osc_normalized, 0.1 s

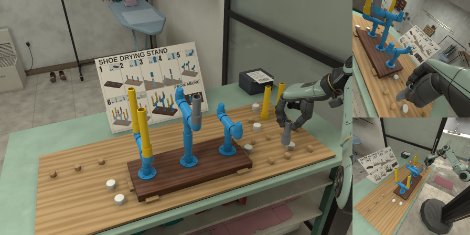R 434 -204 153, 10 2 -99, 94 31 10, 11, tips 20 41 148, 31 72 150, 8 70 149, -13 49 71. Base. Camera -80 436 695, 75 -37 -55, -47 -88 -6

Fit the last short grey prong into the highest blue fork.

[0.048, 0.082, 0.105, 0.000, 0.000, 0.000, 1.00, 0.003, 0.016, -0.009, 0.000, -0.009, -0.003, -0.002, -0.009, -0.005, 0.000, 0.000, 0.000, 0.000, 0.000, 0.000]
